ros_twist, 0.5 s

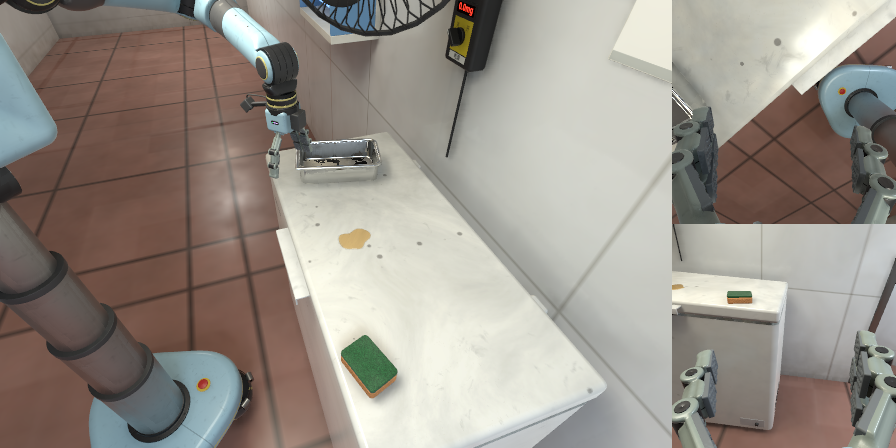R 437 -335 1000, 64 76 -7, 76 -64 11, 104. L 310 473 1039, 0 0 -100, 0 -100 0, 104. Camera 743 -111 1514, -34 64 -69, 89 46 -2

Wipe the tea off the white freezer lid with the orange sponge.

right_twist: {linear: {x: 0.000, y: 0.000, z: -0.012}, angular: {x: 0.00, y: 0.00, z: 0.00}}
right_gripper: {position: 0.104}
left_twist: {linear: {x: 0.000, y: 0.000, z: -0.012}, angular: {x: 0.00, y: 0.00, z: 0.00}}
left_gripper: {position: 0.104}
